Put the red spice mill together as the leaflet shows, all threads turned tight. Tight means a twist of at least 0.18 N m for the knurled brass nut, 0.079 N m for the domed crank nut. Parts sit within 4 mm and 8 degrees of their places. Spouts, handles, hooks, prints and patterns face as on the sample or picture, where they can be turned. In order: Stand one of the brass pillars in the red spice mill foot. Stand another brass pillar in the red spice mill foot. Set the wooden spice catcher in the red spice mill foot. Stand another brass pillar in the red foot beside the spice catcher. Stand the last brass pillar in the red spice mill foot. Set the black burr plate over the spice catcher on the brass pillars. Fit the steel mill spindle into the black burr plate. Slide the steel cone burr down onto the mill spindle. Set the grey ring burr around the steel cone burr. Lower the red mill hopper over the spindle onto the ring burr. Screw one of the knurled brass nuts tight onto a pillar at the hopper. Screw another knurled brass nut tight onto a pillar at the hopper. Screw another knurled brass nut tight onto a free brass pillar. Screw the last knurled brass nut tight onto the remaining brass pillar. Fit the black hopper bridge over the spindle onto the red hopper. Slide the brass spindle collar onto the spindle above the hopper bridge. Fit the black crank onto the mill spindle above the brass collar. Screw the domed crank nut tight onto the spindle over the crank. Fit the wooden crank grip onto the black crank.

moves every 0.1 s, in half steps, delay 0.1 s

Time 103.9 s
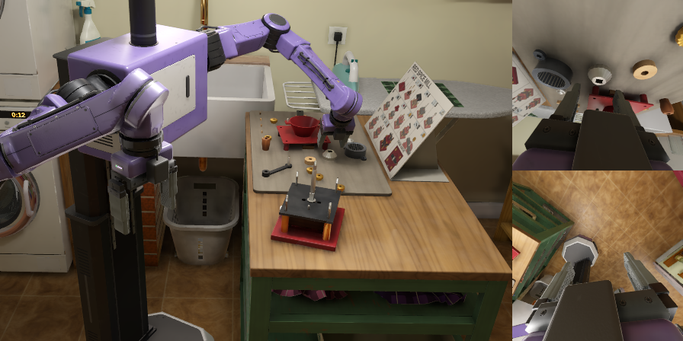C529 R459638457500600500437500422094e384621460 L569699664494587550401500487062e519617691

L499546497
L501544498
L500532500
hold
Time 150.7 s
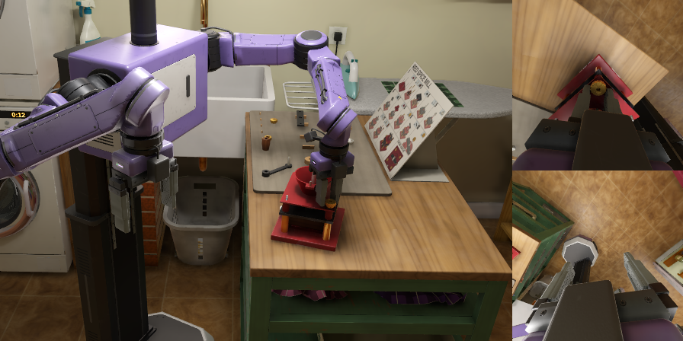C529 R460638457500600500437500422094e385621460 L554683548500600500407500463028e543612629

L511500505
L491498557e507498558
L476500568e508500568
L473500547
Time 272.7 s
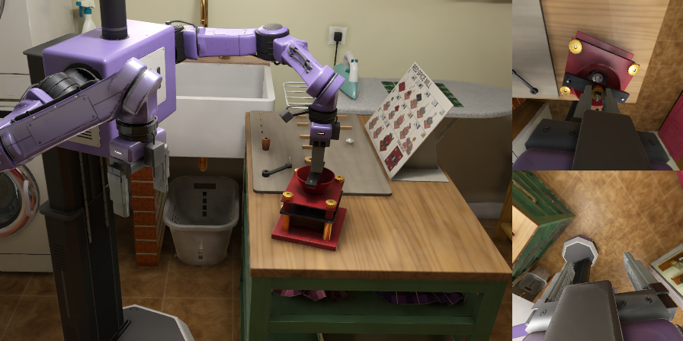C529 R455638470500600500447500415094e380621464 L546669566500600500489500401023e517612645

L502512501
hold
hold
hold
L500506500500500500515
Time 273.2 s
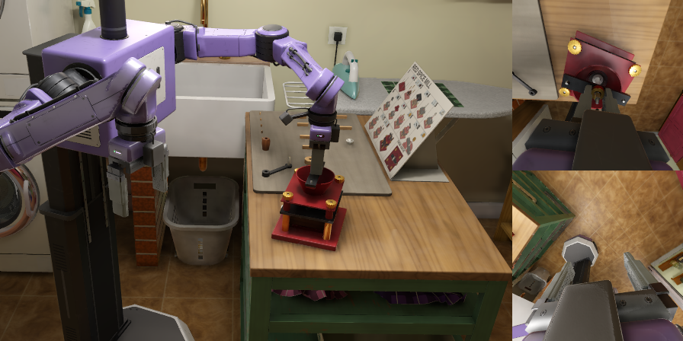C529 R455638470500600500447500415094e380621465 L546671566500600500489500401023e518613644

hold
hold
hold
L499496502
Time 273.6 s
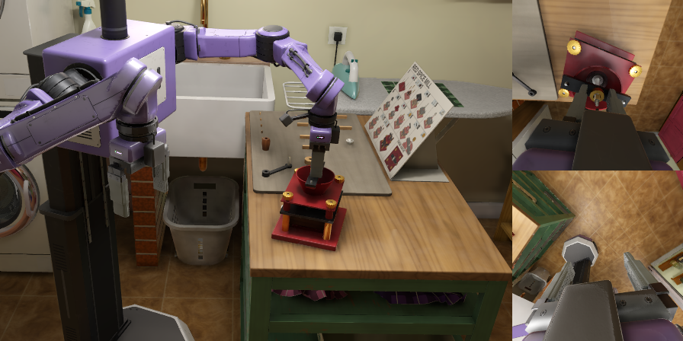C529 R455638470500600500447500415094e380621464 L546671566500600500489500401038e518613644

L499484502
L499466502
L501440503e497472505
L497426512500496500500e497466512
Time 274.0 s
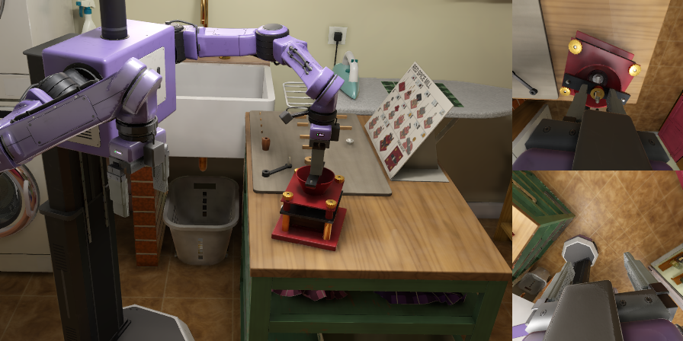C529 R455638470500600500447500415094e380621464 L546669566500600500489500401038e517612645

L485446550500482500500e497468551
L472478592500468500500e494476595
L464508625500458500500e485488630
L461520640500454500500e474498639
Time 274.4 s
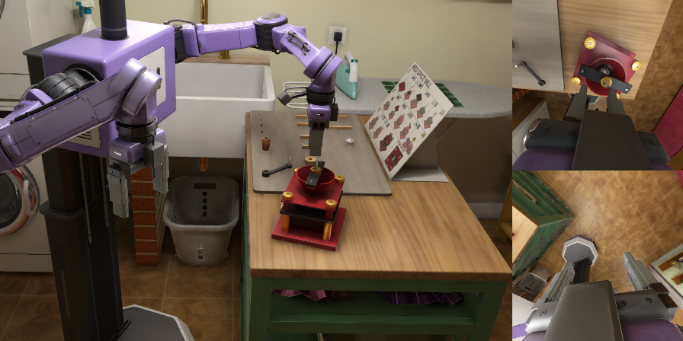C529 R455639470500600500447500415094e380621464 L544659573501600500499500400038e517606653

L459524644502452501500e462504639
L457524642501450503500e449510637
L457524640501450503500e437512629
L457526640501452503500e425520626
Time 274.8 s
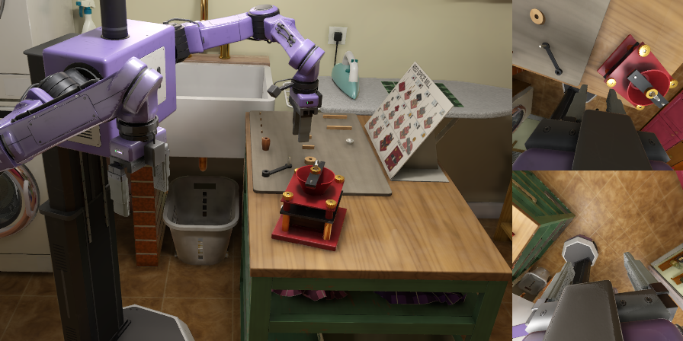C529 R455638470500600500447500415094e380621464 L537663599501600499528499404038e511606679

L458528634502454501500e419526614
L462534624502458501500
L469544600502466501500
L477554574502474501500
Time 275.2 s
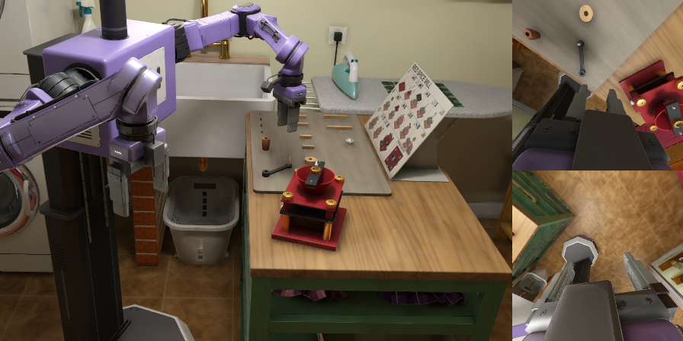C529 R455638470500600500447500415094e380621464 L529668623501600499555499416038e496611701

L484568545502484501500
L493578524502492501500
L498584511
L499586504
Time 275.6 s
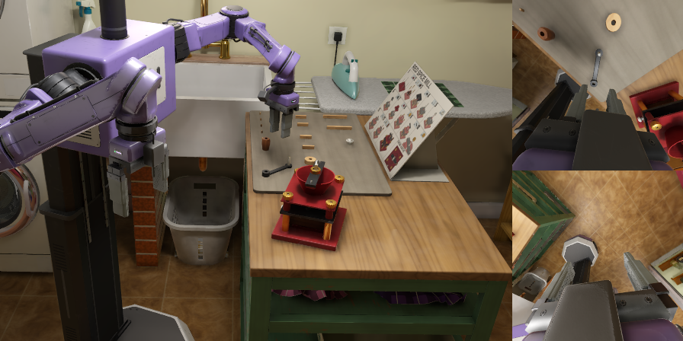C529 R455638470500600500447500415094e380621464 L526679634500600500565499424038e488615708

L500586500
L500584500
L500574500
L500560500
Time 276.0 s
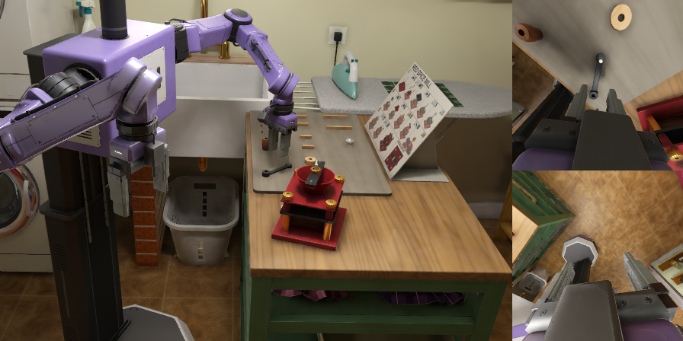C529 R455638470500600500447500415094e380621465 L526695634500600500565500424038e490618706

L500536500e503516495
L500518500e501512498
hold
hold
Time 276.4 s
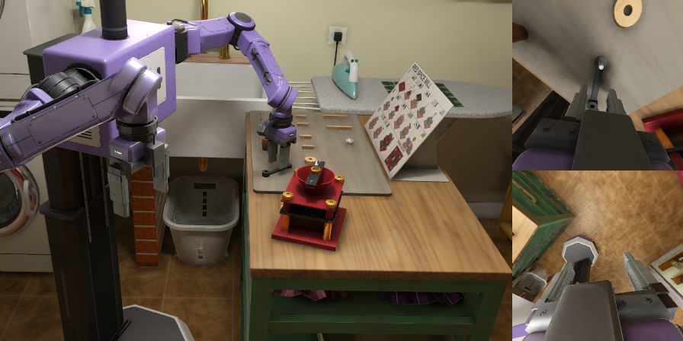C529 R455638470500600500447500415094e380621464 L526704634500600500565500424038e492620705

hold
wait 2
L496512502500498500490
L493524503
L493532503
